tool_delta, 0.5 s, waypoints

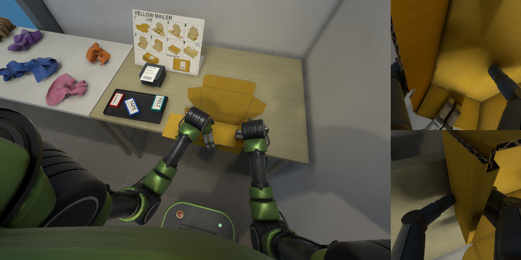R 234 777 390, -18 89 42, -93 -29 21, 18, tips 0 -8 143, 12 28 146, -12 27 146. L 77 776 387, 32 93 -17, -1 19 98, 98, tips 0 59 145, 12 -55 147, -12 -58 146. Base. Camera 806, 0 87 49, 100 0 0

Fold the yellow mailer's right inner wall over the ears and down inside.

R497500497488500505482t500517492i500490498m500485496 L503498509504501498497t500498501i500501500m500502500 B500500500
